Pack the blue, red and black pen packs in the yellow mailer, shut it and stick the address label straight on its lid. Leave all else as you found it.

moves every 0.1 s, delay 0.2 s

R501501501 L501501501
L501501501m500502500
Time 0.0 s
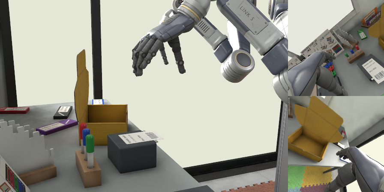C514 R504551586500600499401500510096t515488623i521606624m504606625r487607622l472604602e580553558 L507537468495600503595503530096t515512623i521394624m504394625r487393622l472396602e584542444

Li498500500m500519499r500511501l500502501
Li496500500m500544485r500542494l502524507
Li495500500m501555462r502563467l506554496
Lm502541456r503551448l507561468
Li498500500m502518469l505539455
Lm501504487l501511465
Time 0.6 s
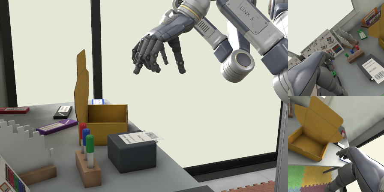C514 R504551586500600499401500510096t515488623i521606624m504606625r487607622l472604602e580553558 L507538468496600503595503530076t515512623i517395624m505447599r488450603l476438606e584542444

Lm500501494l500500486
Lm500500496r500499495l501500495
Rm500498500 Lm500500497l501499496
Ri498500500m500481499r500489501l500498501 Lr500500498l501500498
Ri496500500m500456485r500458494l502476507 Lr500500499l500499499
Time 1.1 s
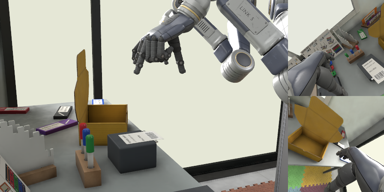C514 R504551585500600499401500510096t515488623i521606624m504606625r487607622l472604602e580553558 L507537468496600503595503530072t515512623i515395624m506457575r490460568l479462562e584542444

Ri495500500m502445462r502437467l506446496
Rm502459456r503449447l507439468
Ri498500500m502482469r502477457l505461455
Rl501489465
Rm500499494r500500496l500500486
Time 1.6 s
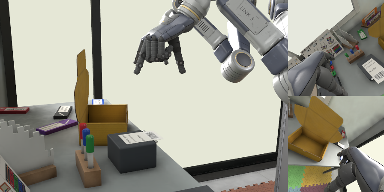C514 R504551585500600499401500510072t515488623i516604624m506545585r490540580l478541586e580553558 L507537468496600503595503530072t515512623i515395624m506457575r490460566l479461560e584542444

Rm500500495r500500498l501500497
Rr500500498l501500498
R499502502500499501500r500500498
R496501503501497501500r500500498
R492501505503494501500r500500498l500500498e484498502
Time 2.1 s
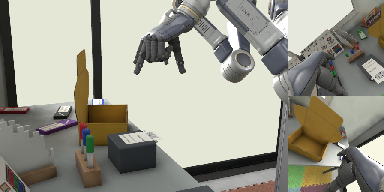C514 R504551585500600499400500510072t515488623i515605624m506543574r490539569l479538562e580553558 L507537468496600503595503530072t515512623i515395624m506457575r490460566l479461560e584542444

R489501506504492502500e481500506
R487501508505490502500e479501509
R485501510506488502500r500501499l500501499e477500511
R483502513506486503500e475501514
R482504515507484503500e474503517
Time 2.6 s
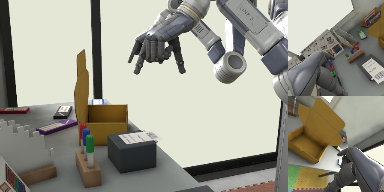C514 R498550589497600506400497495071t515488623i515605624m506543574r490539567l479538560e574555562 L507537468496600503595503530072t515512623i515395624m506457575r490460566l479461560e584542444

R481506518509483502500e474503521
R481508521510482502500e475504524
R482510523510481502500e477504527
R485512525509479502500e479505530
R487514527509479501500e481505532
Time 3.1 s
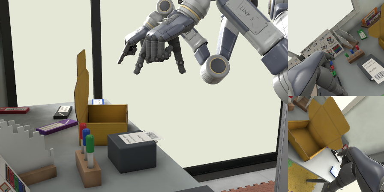C514 R487553598489597520407497464071t515488623i515606624m506543574r490540566l479539559e564558574 L507538468496600503595503530072t515512623i515395624m506457575r490460566l479461560e584542444

R490517529509479501500e485505533
R492519530508479501500e488505533
R496521531506479501500e492504533
R499523530505480501500e495504532
R502523529504481501500e498504531
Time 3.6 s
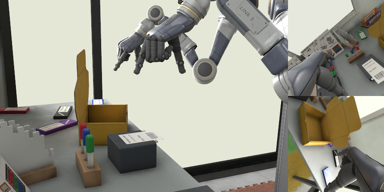C514 R480561614478593530428505431071t515488623i515606624m506543574r490540566l479539559e558563592 L507538468496600503595503530072t515512623i515395624m506457575r490460566l479461560e584542444

R505523527502482501500e500504529
R507522525501483502500e502503526
R508520523500485503500e504502523
R509519520499487503500e505502521
R510517518498488503500e505502518
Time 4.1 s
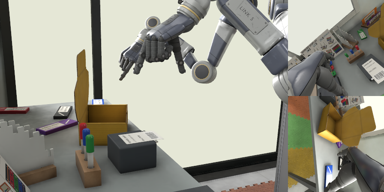C514 R482573628466591524456508411071t515488623i515606624m506543574r490540566l479539559e560567608 L507537468496600503595503530072t515512623i515395624m506457575r490460566l479461560e584542444

R510515515498490503500e505501515
R508512512498492503500e504500512
R507510509498494503500e503500510
R506508507498495503500e502500507
R505506505499497502500e500500505
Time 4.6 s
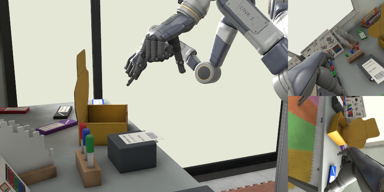C514 R486580636457589514473502404071t515488623i515606624m506543574r490540566l479539559e565569616 L507537468496600503595503530072t515512623i515395624m506457575r490460566l479461560e584542444

R503503503499499501500
hold
R501501500500500500500
R501501500
hold
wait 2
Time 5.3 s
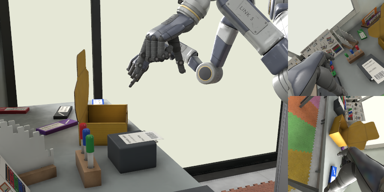C514 R487582637454588511477500403071t515488623i515606624m506543574r490540566l479539559e567570618 L507537468496600503595503530072t515512623i515395624m506457575r490460566l479461560e584542444

R501501501
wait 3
B502498501
B508494504
R500502501 B517488508
B525482512
B532476516
